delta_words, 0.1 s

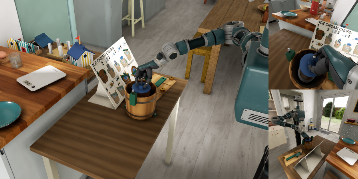R 49 722 1101, -18 92 -34, -90 -2 43, 11, tips 16 30 124, 16 66 125, 6 45 63, -10 43 56, -22 42 51. Base. Camera 890, 1 56 83, 100 -2 0

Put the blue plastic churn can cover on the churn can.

R right 3 down 3 near 2 tipaway 0 close 11t500512497i502488497m500500500r500499500l500500500 B500500500
